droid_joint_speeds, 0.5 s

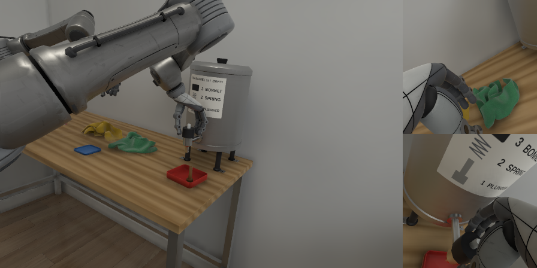R joints 116 40 -108 79 -94 69 -92, 712 -78 980, 0 -1 -100, 90 -43 0, 53, tips 13 17 134, 25 86 135, 7 85 135, -11 85 132. L joints 79 68 -43 106 -111 101 -116, 602 242 1072, 0 0 -100, -97 -26 0, 36, tips 14 -25 134, 25 -76 135, 6 -77 135, -11 -77 131. Torso joints 605. Camera 39 -595 1226, 79 54 -29, 58 -81 10

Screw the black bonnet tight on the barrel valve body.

[-0.45, 0.41, 0.43, 0.04, 0.41, -0.72, -2.19, 0.50, 0.000, 0.000, 0.000, 0.000, 0.000, 0.000, 0.000, 0.000, 0.000, 0.000, 0.000, 0.000, 0.00, 0.00, 0.00, 0.00, 0.00, 0.00, 0.00, 0.65, 0.000, 0.000, 0.000, 0.000, 0.000, 0.000, 0.000, 0.000, 0.000, 0.000, 0.000, 0.000, 0.000]
